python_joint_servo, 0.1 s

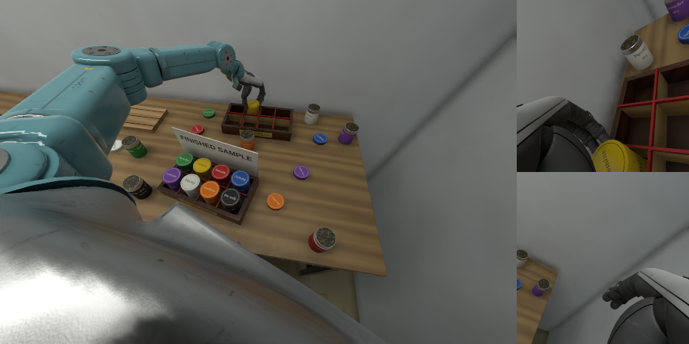R joints 120 31 -60 102 82 -114 66, 451 -138 455, 0 0 -100, 100 0 0, 96, tips 15 -12 123, 21 106 124, 4 106 125. L joints 87 51 -91 65 94 -42 -12, 638 372 80, 2 2 -100, -93 38 -1, 46, tips 16 -13 124, 22 -74 125, 4 -74 124. Torso joints 306. Base. Head 31 57. Camera 127 36 509, 47 29 -84, 52 -85 0
right.servo_j([2.093, 0.541, -1.049, 1.778, 1.429, -1.991, 1.150])
right.gripper.move(0.096)
right.move_thumb(0.015, -0.012, 0.123)
right.move_index(0.021, 0.106, 0.124)
right.move_middle(0.004, 0.106, 0.125)
left.servo_j([1.515, 0.896, -1.583, 1.130, 1.634, -0.737, -0.207])
left.gripper.move(0.046)
left.move_thumb(0.016, -0.013, 0.124)
left.move_index(0.022, -0.074, 0.125)
left.move_middle(0.004, -0.074, 0.124)
torso.move(0.306)
base.move(0.000, 0.000, 0.000)
head.move(0.549, 0.993)

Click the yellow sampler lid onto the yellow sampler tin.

right.servo_j([2.095, 0.539, -1.049, 1.775, 1.429, -1.992, 1.149])
left.servo_j([1.519, 0.899, -1.582, 1.135, 1.630, -0.750, -0.205])
left.gripper.move(0.031)
left.move_thumb(0.019, -0.050, 0.115)
left.move_index(0.020, -0.051, 0.119)
left.move_middle(0.004, -0.062, 0.121)
head.move(0.551, 0.991)
